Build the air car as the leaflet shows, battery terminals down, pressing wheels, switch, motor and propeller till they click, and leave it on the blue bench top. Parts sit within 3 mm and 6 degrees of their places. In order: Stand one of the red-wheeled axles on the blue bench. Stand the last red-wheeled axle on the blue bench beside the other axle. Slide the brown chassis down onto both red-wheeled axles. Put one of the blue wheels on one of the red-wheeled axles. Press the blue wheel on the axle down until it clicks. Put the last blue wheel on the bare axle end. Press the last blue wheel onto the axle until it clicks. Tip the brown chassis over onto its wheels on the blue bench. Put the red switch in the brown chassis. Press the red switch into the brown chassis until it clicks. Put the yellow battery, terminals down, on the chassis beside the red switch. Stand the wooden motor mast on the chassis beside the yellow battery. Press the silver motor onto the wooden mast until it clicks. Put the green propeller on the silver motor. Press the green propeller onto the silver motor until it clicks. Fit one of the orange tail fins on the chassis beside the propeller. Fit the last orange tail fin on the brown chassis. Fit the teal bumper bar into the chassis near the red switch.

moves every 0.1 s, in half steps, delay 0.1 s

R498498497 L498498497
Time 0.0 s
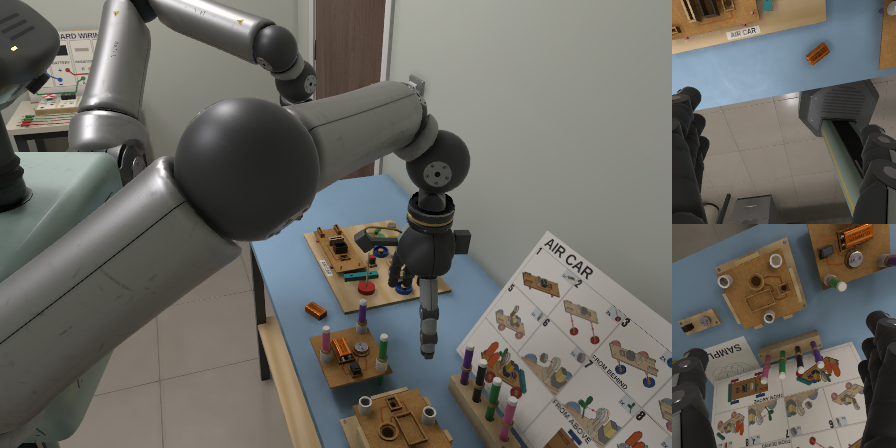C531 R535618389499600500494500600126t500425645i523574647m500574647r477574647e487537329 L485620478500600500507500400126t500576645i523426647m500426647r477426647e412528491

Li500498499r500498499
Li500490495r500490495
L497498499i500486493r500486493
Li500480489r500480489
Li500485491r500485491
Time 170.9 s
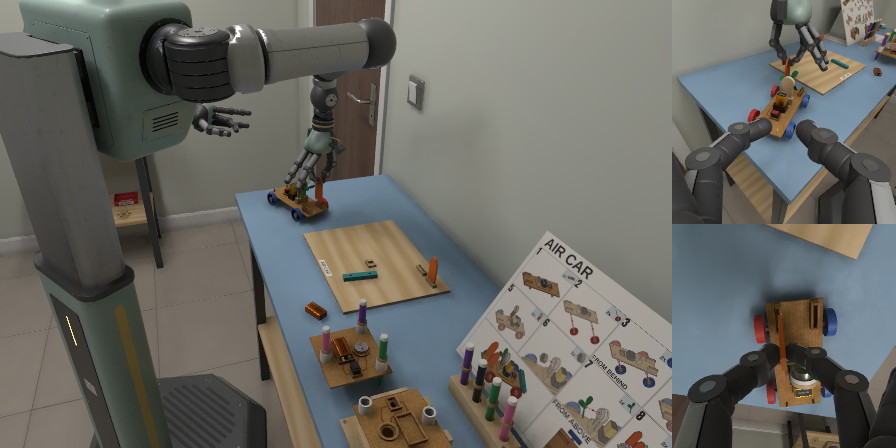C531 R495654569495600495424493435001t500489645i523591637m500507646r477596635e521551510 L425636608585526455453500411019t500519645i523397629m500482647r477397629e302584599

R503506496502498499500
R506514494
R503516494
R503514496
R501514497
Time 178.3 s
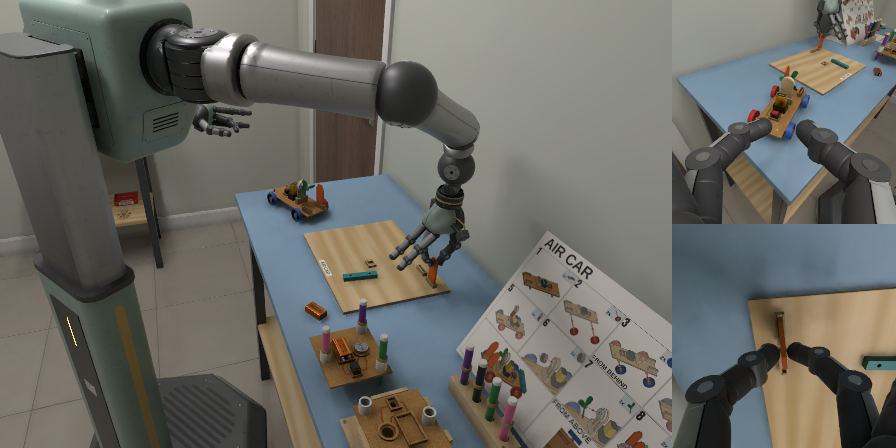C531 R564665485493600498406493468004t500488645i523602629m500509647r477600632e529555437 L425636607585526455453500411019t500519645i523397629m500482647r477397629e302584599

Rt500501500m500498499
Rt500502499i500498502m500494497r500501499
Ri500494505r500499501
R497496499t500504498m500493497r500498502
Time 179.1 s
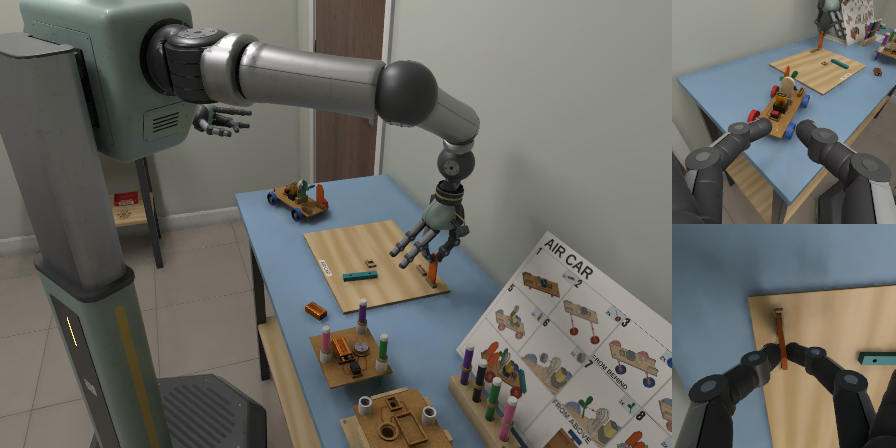C531 R563662486493600498406493467000t500490645i523594636m500508647r477597634e529554437 L425636607585526455453500411019t500519645i523397629m500482647r477397629e302584599

R434482562500490500500i500498501r500499500
R418488575500490500500
R411492579500490500500
R414494580500488500500e513494557
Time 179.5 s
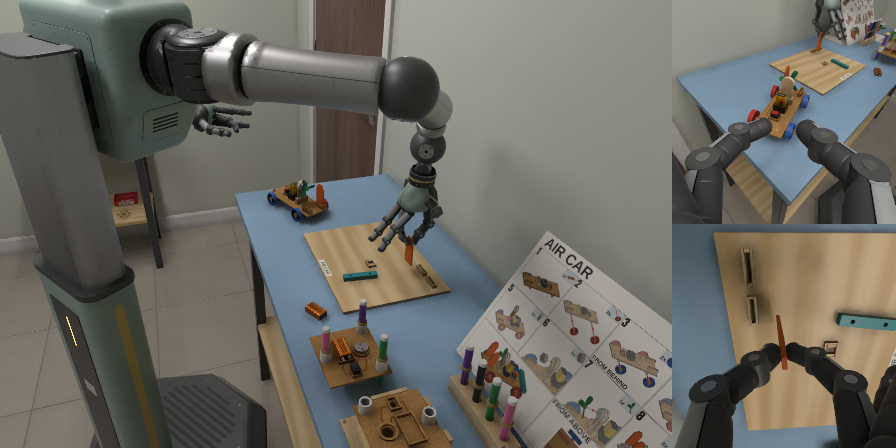C531 R548658500494600497408493461000t500490645i523591638m500508647r477592638e530554440 L425636607585526455453500411019t500519645i523397629m500482647r477397629e302584599

R412494581501488502500e515494567
R410492582501488502500e514494575
R411492579500488500500e511498581
R413494578500488500500e507498587
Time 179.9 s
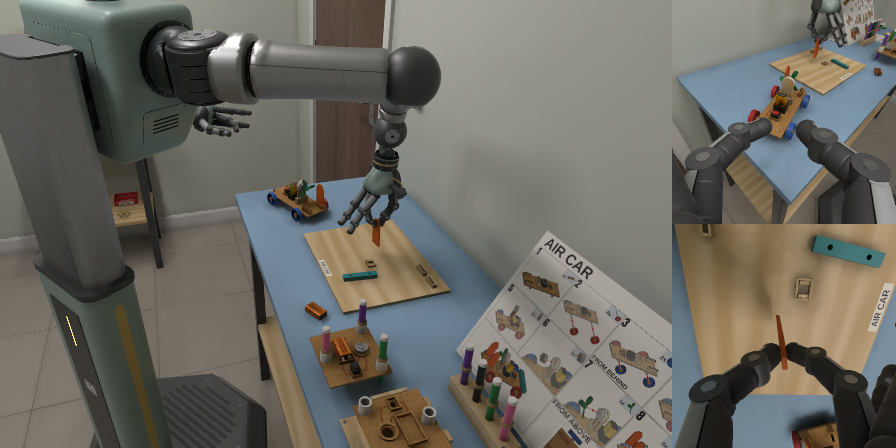C531 R530657518494600497412493453000t500490645i523591638m500508647r477591638e533553454 L425636608585526455453500411019t500519645i523397629m500482647r477397629e302585599

R412494581501488502500e502496595
R416492579503490501500
R412492581503490501500
R411494579500488500500
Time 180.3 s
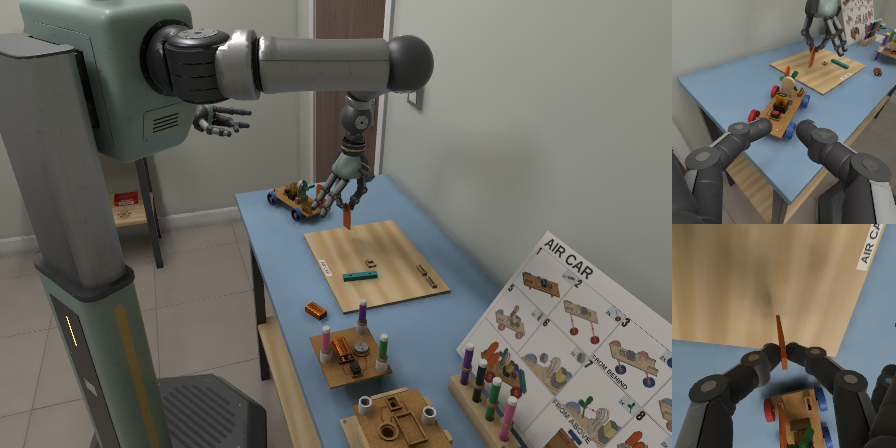C531 R512656536494600497416493446000t500490645i523591638m500508647r477591639e533552473 L425636608585526455453500411019t500519645i523397629m500482647r477397629e302584599

R413494578500488500500
R415492577500488500500e467500605
R425494567501490502500e467498589
R439494555503492501500
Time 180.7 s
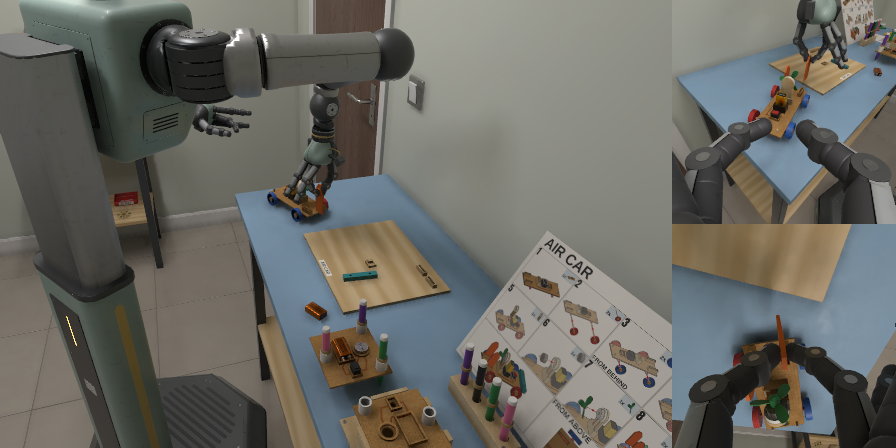C531 R493655553495600495422493438000t500490645i523591638m500508647r477591639e528553496 L425636608585526455453500411019t500519645i523397629m500482647r477397629e302584599

R459496537502494499500
R475496521500496500500
R490498506
hold
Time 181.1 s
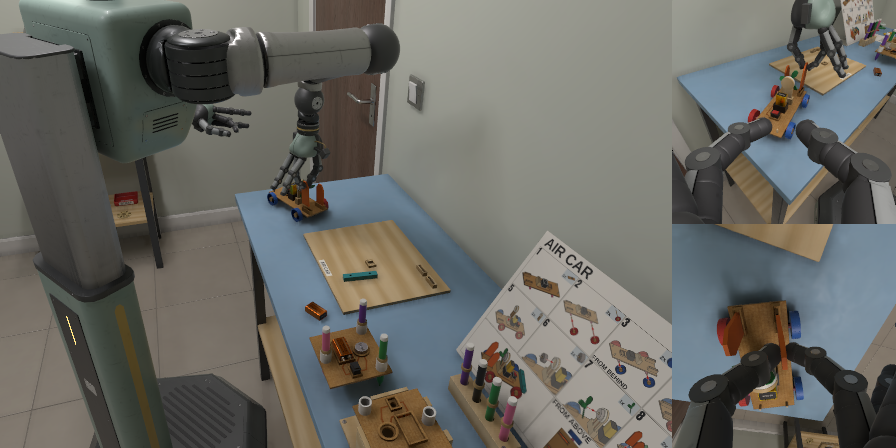C531 R485654561495600495424493435000t500490645i523591638m500508647r477591639e523553507 L425636608585526455453500411019t500519645i523397629m500482647r477397629e302584599

R501500497
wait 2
R501498497
R504498495
hold
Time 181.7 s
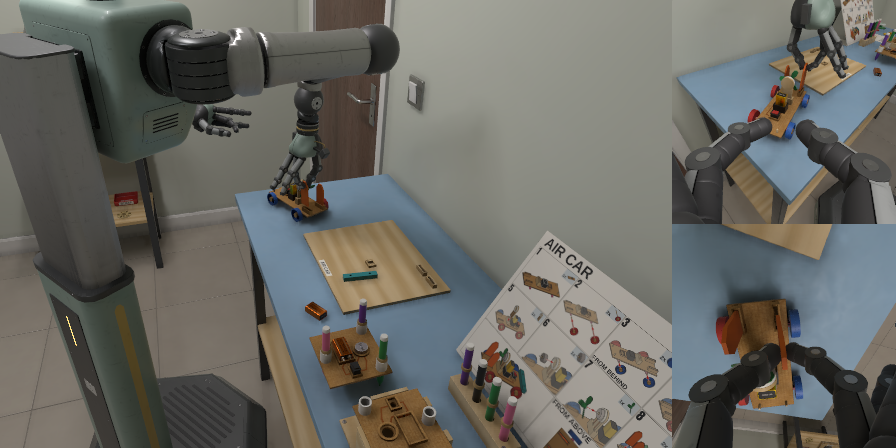C531 R485654561495600495424493435000t500490645i523591638m500508647r477591639e522553508 L425636608585526455453500411019t500519645i523397629m500482647r477397629e302585599

hold
hold
R504504495499500503500
R509508495497498504500
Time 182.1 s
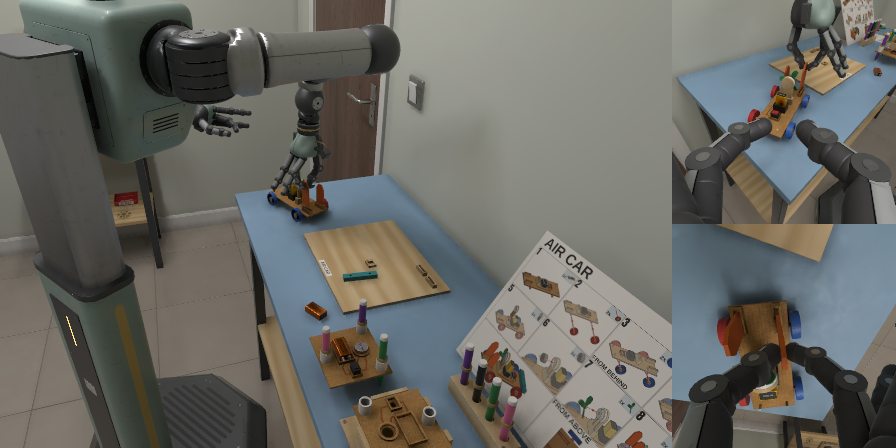C531 R485654561495600495424493435000t500490645i523591638m500508647r477591639e523553507 L425636608585526455453500411019t500519645i523397629m500482647r477397629e302585599

R509512495
R503512496
R501510497501500502500
R501510497
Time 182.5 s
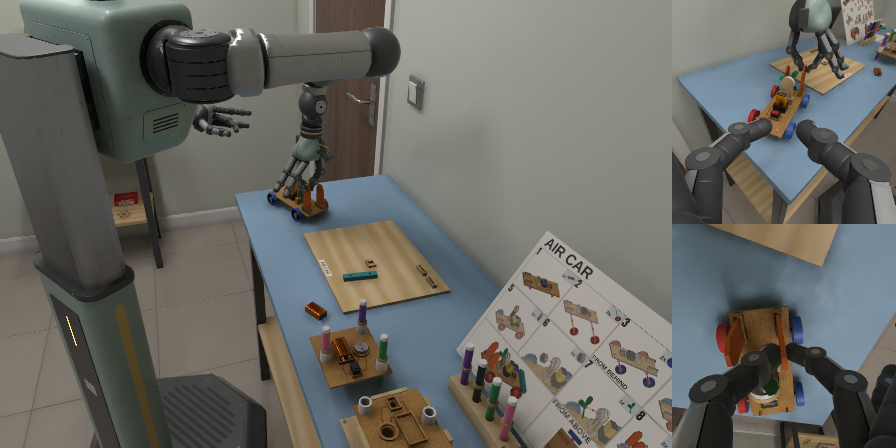C531 R487657561493600494425491435000t500490645i523591638m500508647r477591639e523555507 L425636608585526455453500411019t500519645i523397629m500482647r477397629e302585599

R501512497
R501512497
hold
hold
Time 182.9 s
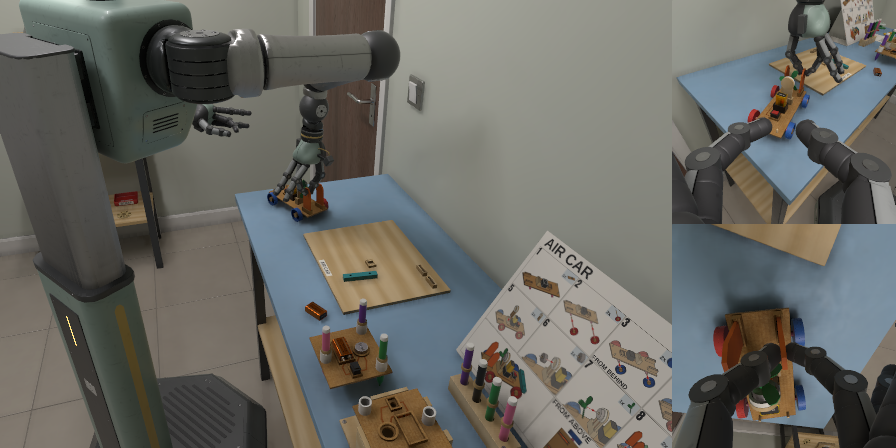C531 R487660561492600494425491435000t500490645i523591638m500508647r477591639e523556507 L425636608585526455453500411019t500519645i523397629m500482647r477397629e302584599

hold
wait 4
R501500497t500503499r500504497
R498502497t500501499m500497499r500502499
R498502497t500499500m500501500r500501500
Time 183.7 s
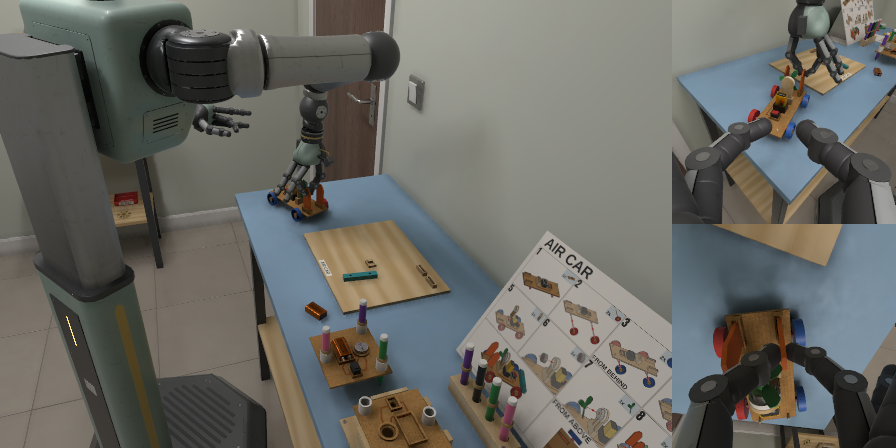C531 R487660561493600494425491435000t500489645i523591638m500508647r477591638e523556507 L425636608585526455453500411019t500519645i523397629m500482647r477397629e302584599

hold
Rt500499500m500501500
R501496497t500499500m500501500
R501486497t500498500m500502500
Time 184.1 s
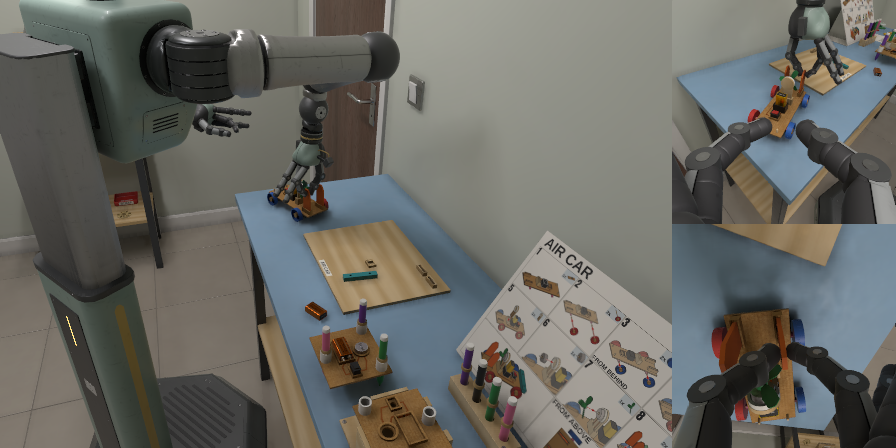C531 R486660561493600494425491435004t500488645i523591638m500509647r477591639e523557507 L425636608585526455453500411019t500519645i523397629m500482647r477397629e302585599

R502474495500502500500t500495500i500502499m500506500r500503498
R506464483499510498500i500507496r500507495
R512462468499524498500t500497500i500508495r500509493
R521482447499542498500i500507494r500508493
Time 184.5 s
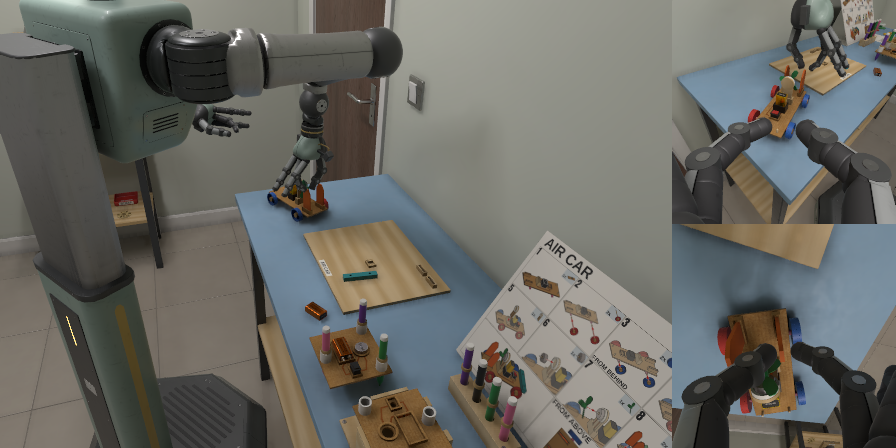C531 R487654559493600494421491439012t500484645i523596635m500514647r477594636e524554505 L425636608585526455453500412019t500519645i523397629m500482647r477397629e302585599

R529508429498556497500i500504496m500501499r500504496
R533520420497564495500i500504497r500504496e526514428
R533520420497566495500r500504497e524512423
R532520421498566497500e520512420
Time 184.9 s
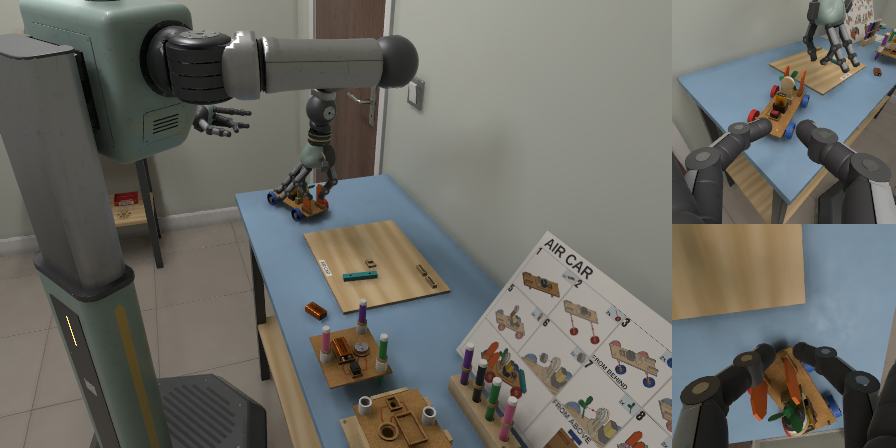C531 R494656544494600496403493478014t500484645i523600632m500515646r477596634e530555491 L425636607585526455453500412019t500519645i523397629m500482647r477397629e302585599

R532520418498566497500
R532520418498564497500r500504496
R533520415498566497500
R534520417500566496500r500504496
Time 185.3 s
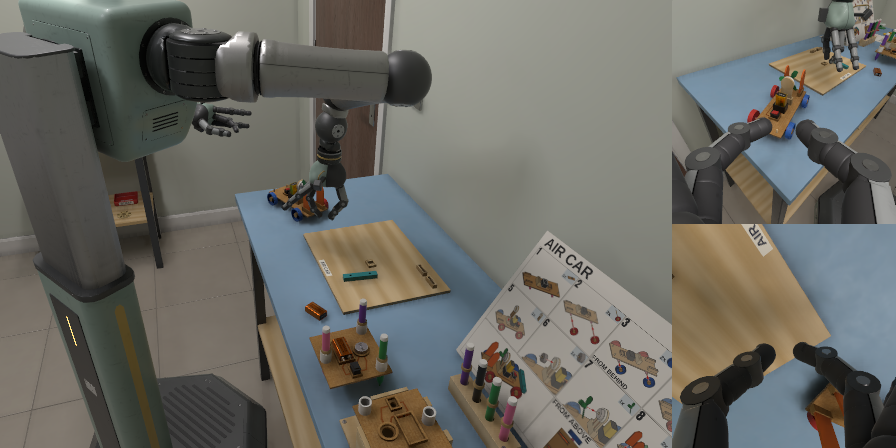C531 R500660527495600497404496526014t500484645i523603629m500515646r477599632e533558472 L425636607585526455453500412019t500519645i523397629m500482647r477397629e302584599

R532520418500566496500r500504496
R531518419501566497500r500504496
R532520418501566497500
R532520418501566497500
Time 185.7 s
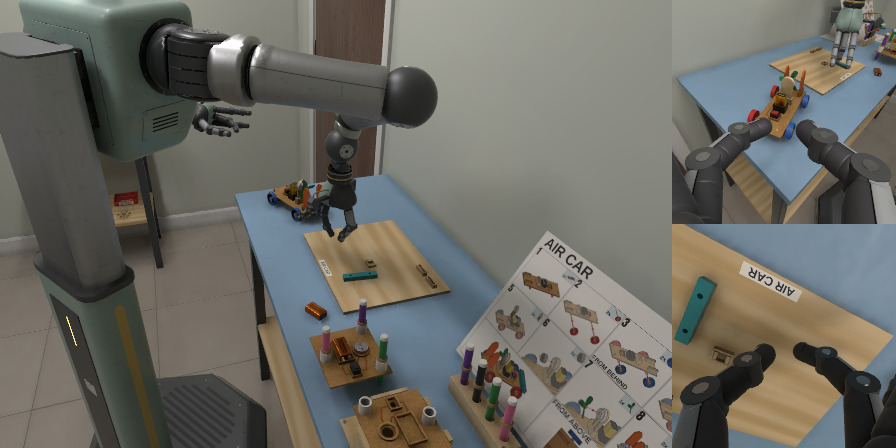C531 R507665509497600499428498570014t500484645i523603629m500515646r477599633e532560451 L425636607585526455453500412019t500519645i523397629m500482647r477397629e302584599

R533520420501564497500
R527516430501556497500r500504496
R523514439499550498500
R516510459499534498500
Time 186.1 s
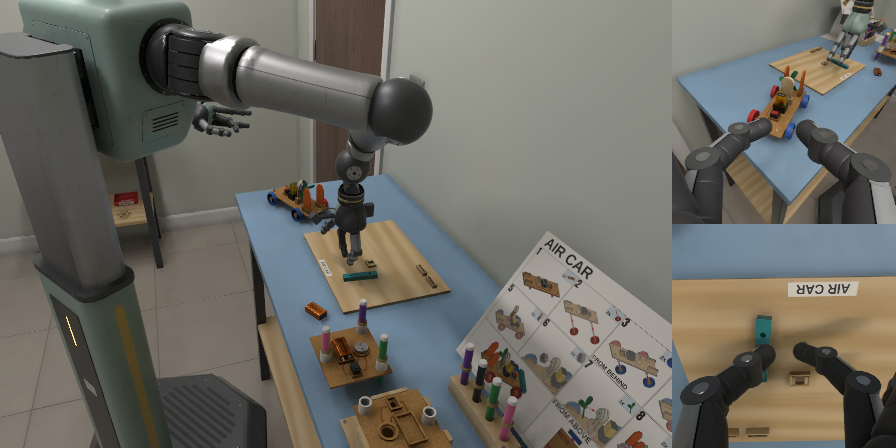C531 R514669493499600500467499594014t500484645i523603629m500515646r477598633e527560432 L425636607585526455453500412019t500519645i523397629m500482647r477397629e302584599

R509506475501520497500r500504496
R504502486502510499500
hold
Rr500504496
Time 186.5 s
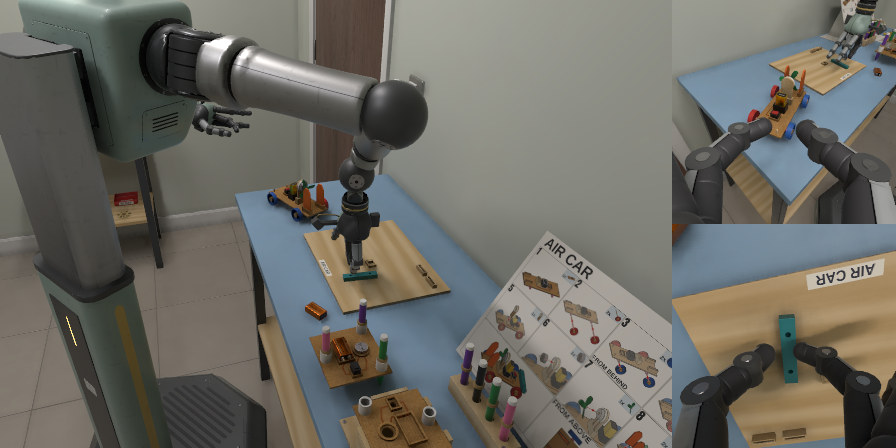C531 R516670488499600501480499598014t500484645i523603629m500515646r477598633e524559426 L425636607585526455453500411019t500519645i523397629m500482647r477397629e302584599

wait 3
R497498499r500504496
R496500500
hold
hold
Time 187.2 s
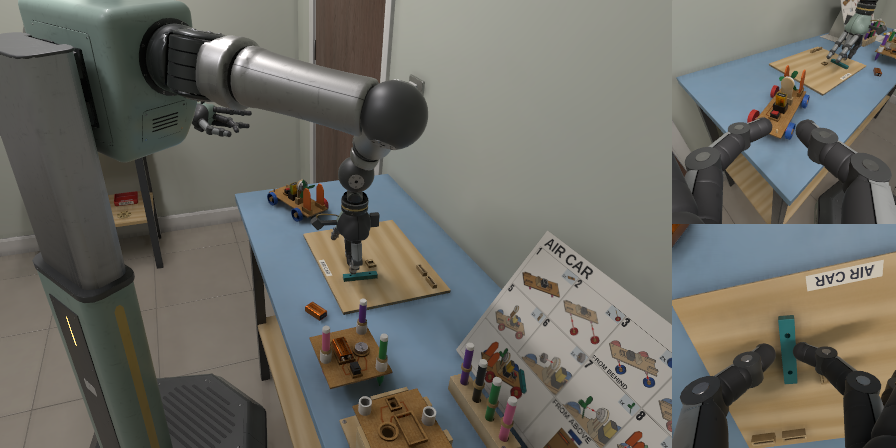C531 R516671488499600501480499598014t500484645i523603629m500515646r477598634e524559426 L425636607585526455453500411019t500519645i523397629m500482647r477397629e302584599

Rr500504496
hold
R497502499t500496500m500504500
R494508501t500494500m500506500
R492518502499500498500
R495530503r500504497
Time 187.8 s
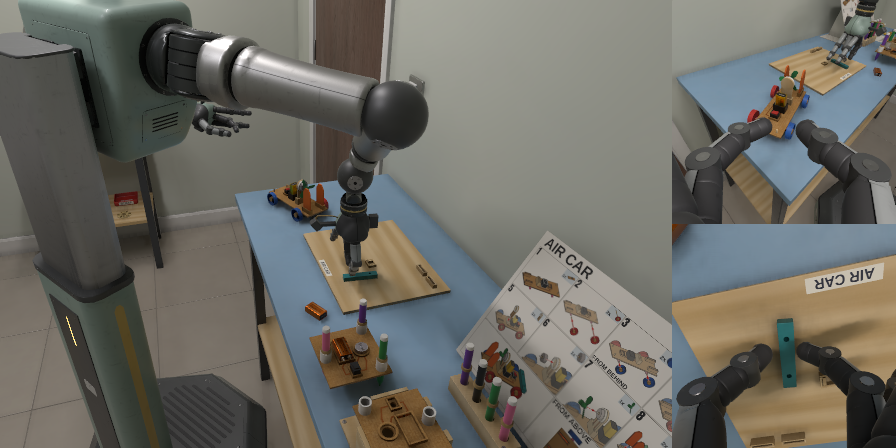C531 R515672488500600501480499598022t500480645i523603629m500519646r477597634e525559427 L425636607585526455453500411019t500519645i523397629m500482647r477397629e302584599

R497532502
R497526499
R498514497r500504496
R499504498
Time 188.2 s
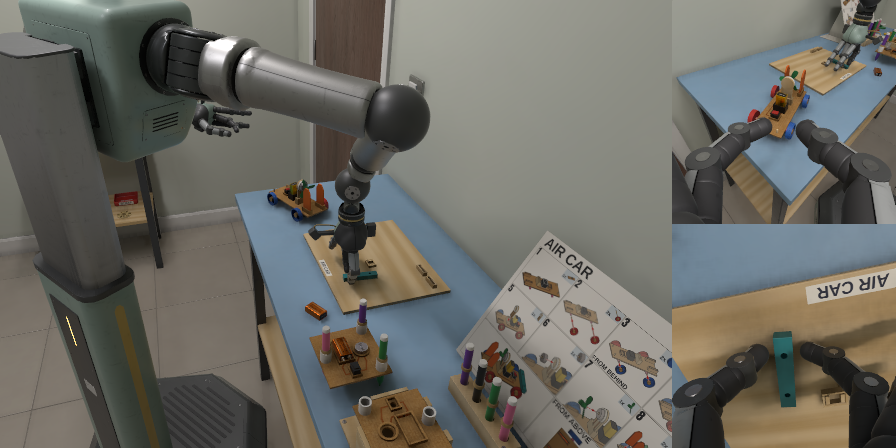C531 R515678489500600500480500598026t500478645i523603629m500521646r477600632e526562430 L425636607585526455453500411019t500519645i523397629m500482647r477397629e302584599

Rr500504497
Rr500503498
Rr500503497
Rt500504500m500497500
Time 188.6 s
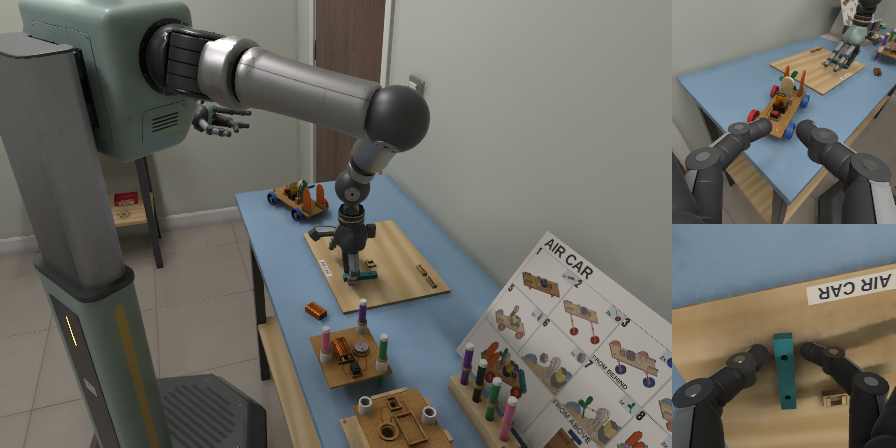C531 R515679489500600500480500598026t500478645i523603629m500521646r477602630e526562431 L425636607585526455453500411019t500519645i523397629m500482647r477397629e302584599

R499500498t500505500m500494500
Rt500505500m500491500
Rt500505500m500496500
R500502500t500505500m500495500
